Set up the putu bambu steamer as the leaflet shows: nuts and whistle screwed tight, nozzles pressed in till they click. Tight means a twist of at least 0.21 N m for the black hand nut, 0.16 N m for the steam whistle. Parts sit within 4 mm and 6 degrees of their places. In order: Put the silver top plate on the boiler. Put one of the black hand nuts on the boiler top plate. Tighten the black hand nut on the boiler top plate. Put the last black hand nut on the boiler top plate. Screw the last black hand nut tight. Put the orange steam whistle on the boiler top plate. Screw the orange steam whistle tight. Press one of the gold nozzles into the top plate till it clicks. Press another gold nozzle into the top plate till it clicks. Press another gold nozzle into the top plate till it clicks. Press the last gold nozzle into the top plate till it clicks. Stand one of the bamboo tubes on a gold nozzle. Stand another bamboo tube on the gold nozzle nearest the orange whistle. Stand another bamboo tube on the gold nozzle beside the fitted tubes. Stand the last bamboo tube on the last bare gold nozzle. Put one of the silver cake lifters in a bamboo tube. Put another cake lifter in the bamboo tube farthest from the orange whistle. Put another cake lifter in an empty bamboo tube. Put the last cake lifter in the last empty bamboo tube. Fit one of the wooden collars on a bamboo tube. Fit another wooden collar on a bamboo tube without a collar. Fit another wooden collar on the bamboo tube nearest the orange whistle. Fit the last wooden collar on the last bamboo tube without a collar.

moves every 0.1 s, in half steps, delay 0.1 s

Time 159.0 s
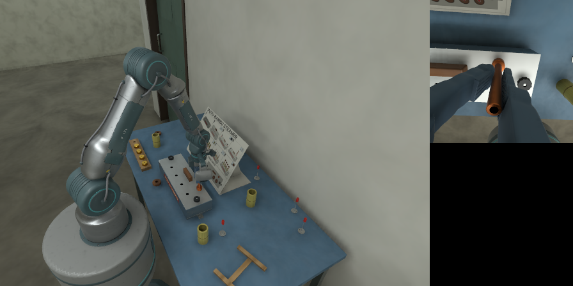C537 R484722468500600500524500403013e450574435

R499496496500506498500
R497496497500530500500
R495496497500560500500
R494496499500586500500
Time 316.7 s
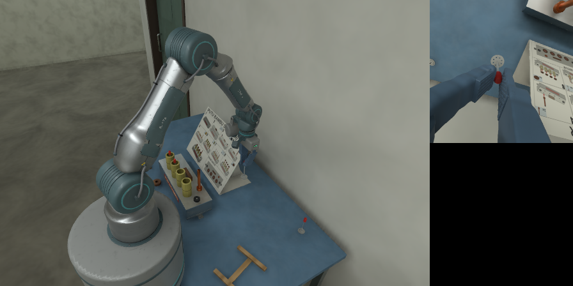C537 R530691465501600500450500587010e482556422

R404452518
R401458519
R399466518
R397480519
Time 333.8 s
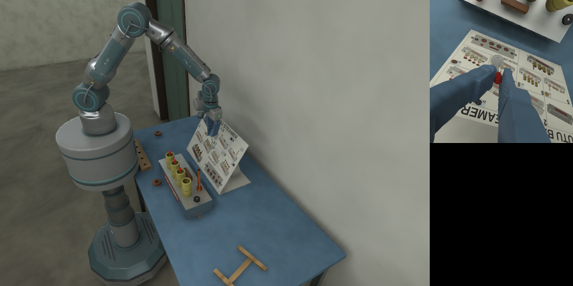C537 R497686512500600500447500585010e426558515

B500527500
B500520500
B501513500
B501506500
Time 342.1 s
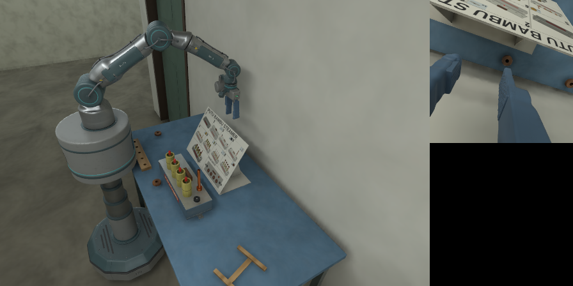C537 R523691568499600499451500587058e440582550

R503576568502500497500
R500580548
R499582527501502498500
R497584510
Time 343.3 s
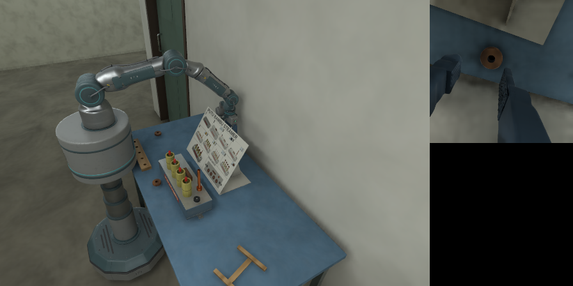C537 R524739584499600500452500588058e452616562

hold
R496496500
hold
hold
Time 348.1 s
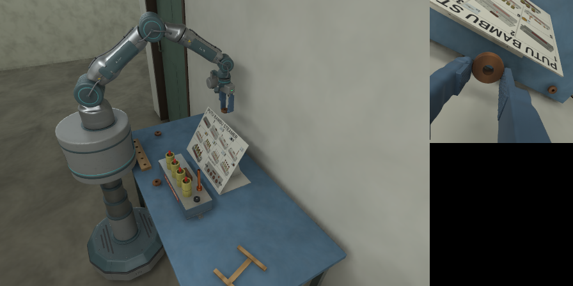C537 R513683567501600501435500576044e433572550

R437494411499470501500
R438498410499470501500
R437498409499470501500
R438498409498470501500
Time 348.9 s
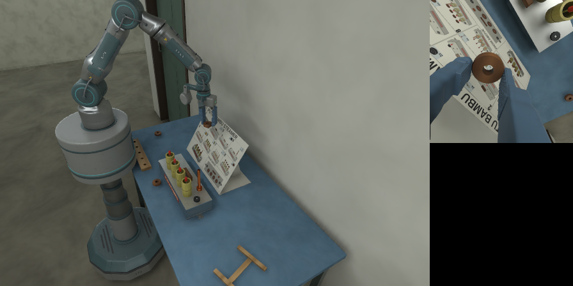C537 R488682528501600501409501541044e416555531

R439498411498470501500
R438504412496470501500
R437510412496472501500
R440526415498472502500
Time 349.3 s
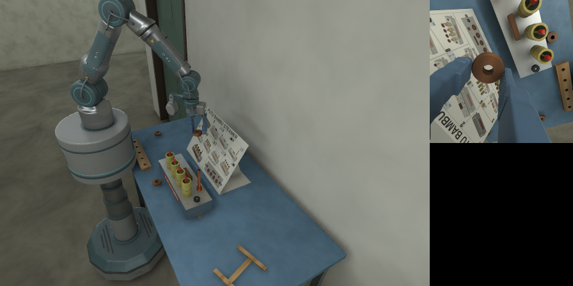C537 R475683509501600500402501519044e409551523

R444540418498474500500
R447554422498476500500
R449560427498476500500
R455562433498478500500
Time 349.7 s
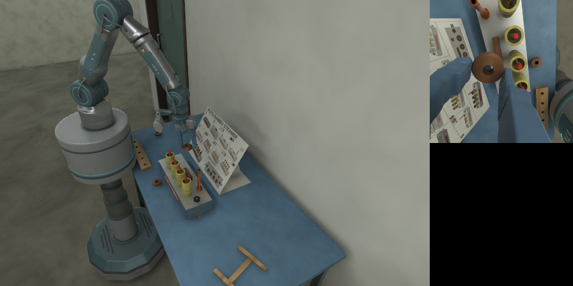C537 R463693491500600501400500500044e408552513

R459558441498482500500
R471542460498486500500
R482524476498492500500
R491510491
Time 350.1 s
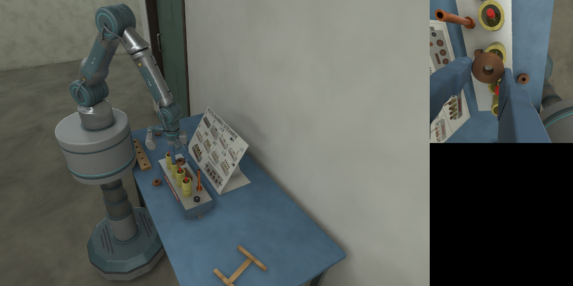C537 R456704480500600501401500487044e412557504

hold
R498498502498500500500
hold
hold
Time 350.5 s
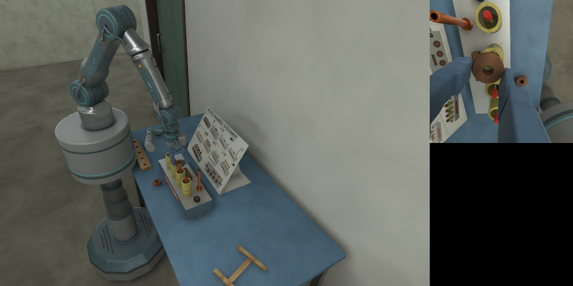C537 R456705480500600500401500487044e412558503

R496500499499500504500
R496502499499500508500
R496506501498500512500
R496508501498500514500
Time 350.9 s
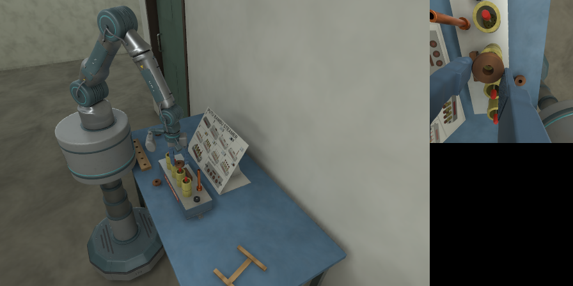C537 R456705479496600499401496486044e413559503

R496506501498500512500
R496504499
R496504499500500502500
R496508501
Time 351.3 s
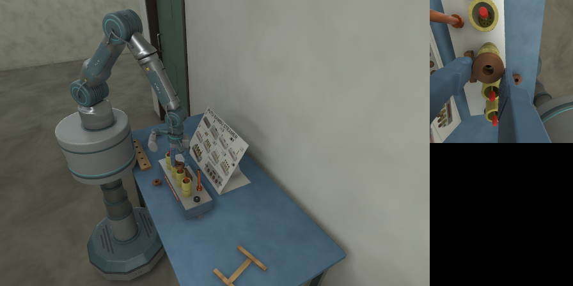C537 R455707479489599498402489487044e417561503

R498516502
R498522502
R498522500
R498520500
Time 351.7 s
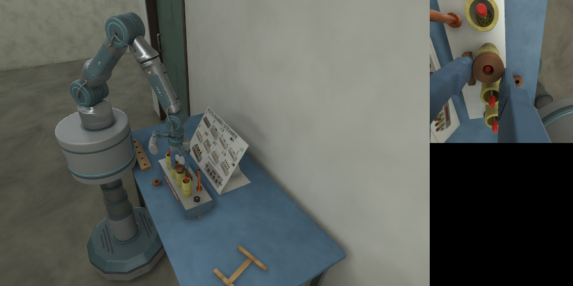C537 R455711479489599499402489487044e419564501

R498514502
R498510502
R498504502
R496502499
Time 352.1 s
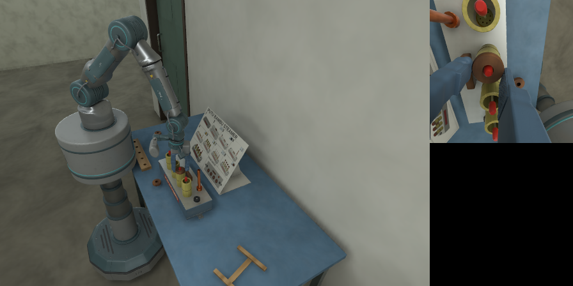C537 R455715479489599498402489487044e422566500

hold
hold
hold
R498498502500500500510
R498498502500500500507
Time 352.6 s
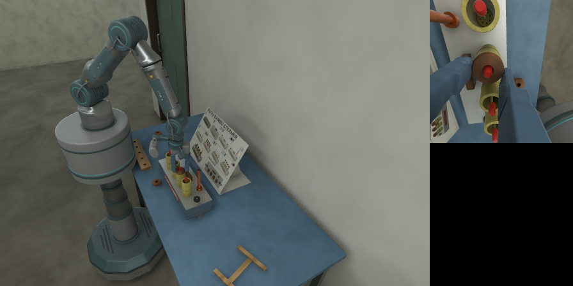C537 R455715479489599498402489487044e422566500

hold
hold
hold
R494494499
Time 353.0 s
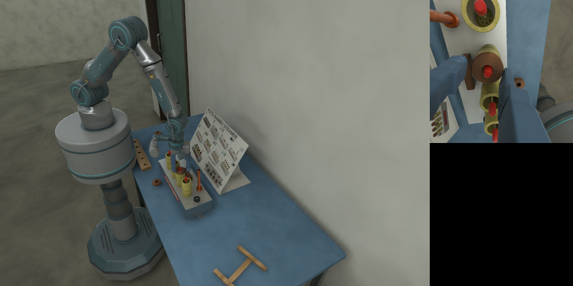C537 R455715479489599499402489487051e422566500

R492486501
R494476501
R495462503
R494442517500502500500
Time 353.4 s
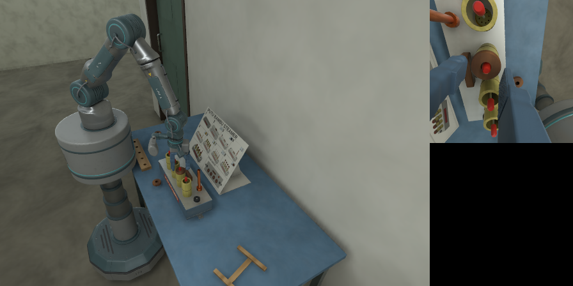C537 R455712479489599498402489487051e420565501

R489422535500506500507
R487416557500510500500
R486420573498514498500
R484430587498516498500
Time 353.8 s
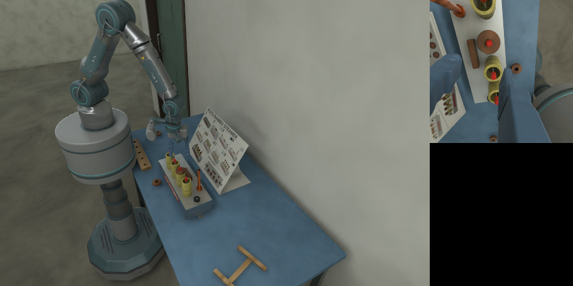C537 R453696488490599498401490492058e411555509

R484440597500518500500
R486462604502518500500
R486482610502520498500
R490494612500522498500
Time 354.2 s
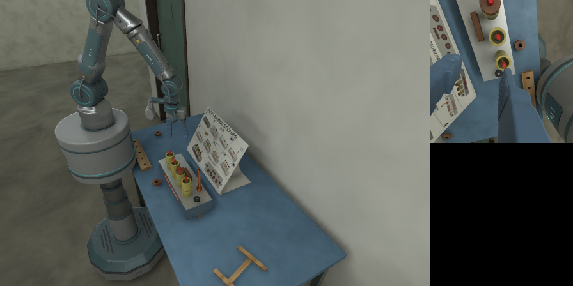C537 R450686509491600498401491505058e400546521

R492496615500522498500
R495498615502520498500
R498500616502520498500
R502500614502522498500
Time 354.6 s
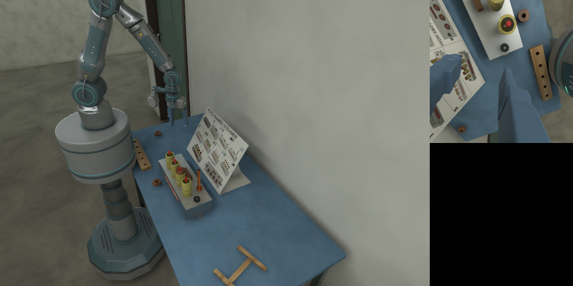C537 R449685533492600498402493521058e397544532

R504500614501522498500
R509498614501522498500
R511498614501522497500
R514500614503522497500
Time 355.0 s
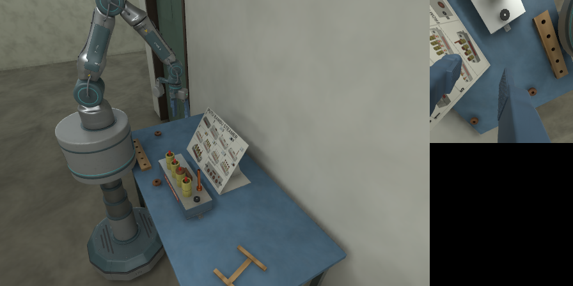C537 R451685557494600498407495536058e398545542

R517500614504522498500
R520498614502522499500
R524500612501522497500
R525506610502520496500
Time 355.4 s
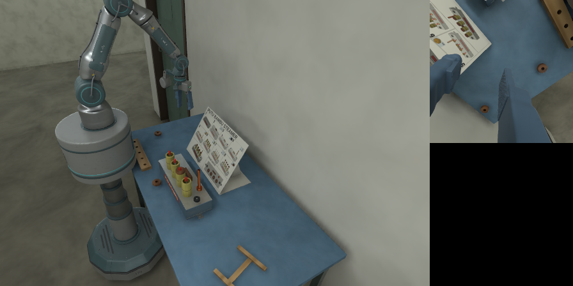C537 R455685581495600498414497551058e401548553

R530512609503520498500
R532528604503520498500
R534544597500520497500
R533558591500520497500
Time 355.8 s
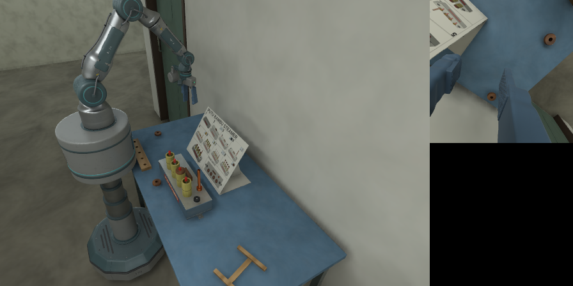C537 R461690604496600499423498563058e407555565

R534566586503518497500
R533570584503516497500
R535570581503516497500
R537570580503516497500
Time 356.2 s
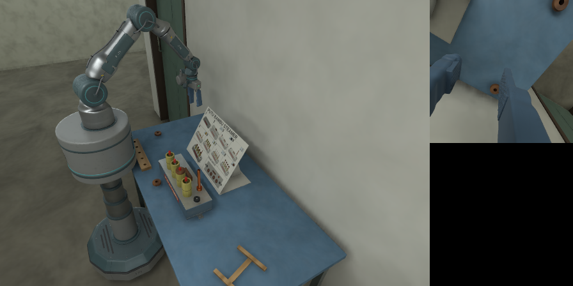C537 R469704622497600499432499573058e416569579

R539570579503516497500
R542570578503518497500
R543570578503518497500
R542574574502516497500
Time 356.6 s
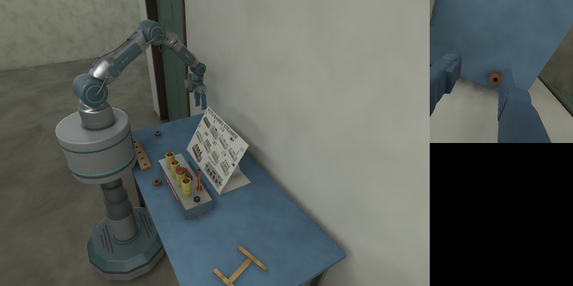C537 R477718640498600499442500581058e424588591

R539576566502514497500
R532576550502510497500
R522570533502506497500
R512550514502504497500
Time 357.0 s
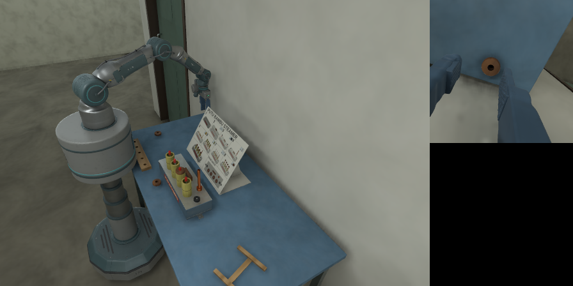C537 R485734653499600499449500586058e428611599

R505528503
R501512498
hold
hold
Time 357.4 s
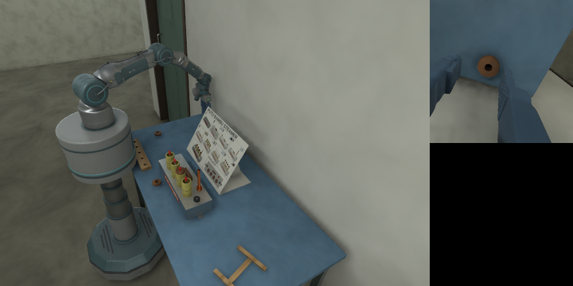C537 R486740654500600499450500587058e429619601

hold
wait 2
R499496495
R500496493
hold
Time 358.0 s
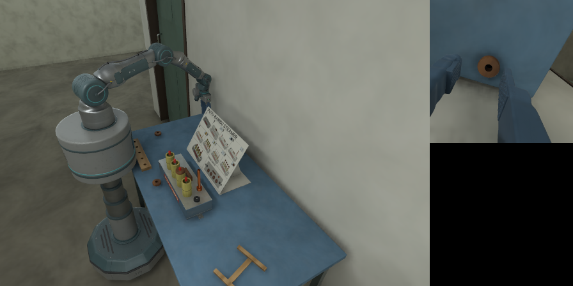C537 R486740654500600500450500587058e429618601

hold
hold
R500496500503500502500
R503498502507500504500
R504504505510500506500
